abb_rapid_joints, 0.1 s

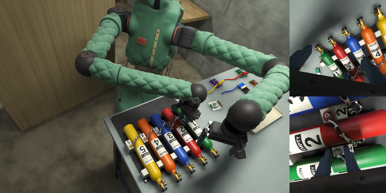R joints 96 -3 -88 91 95 -91 -42, 625 325 56, 0 0 -100, -70 -71 0, 27. L joints 113 54 -98 88 103 -102 34, 826 426 222, 0 0 -100, 0 -100 0, 110. Torso joints 451. Camera 1208 184 832, -65 -8 -76, -26 96 12
T_ROB_R: MoveAbsJ [96.1,-2.6,-88.3,90.5,95.4,-91.1,-42.2], vmax, fine, tool0;
T_ROB_R: g_MoveTo 26.8;
T_ROB_L: MoveAbsJ [113.5,54.3,-97.9,87.7,102.7,-101.5,33.7], vmax, fine, tool0;
T_ROB_L: g_MoveTo 110.0;
Set_torso [451.1];

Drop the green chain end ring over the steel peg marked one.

T_ROB_R: MoveAbsJ [96.5,-2.6,-87.7,90.4,95.8,-91.7,-42.3], vmax, fine, tool0;
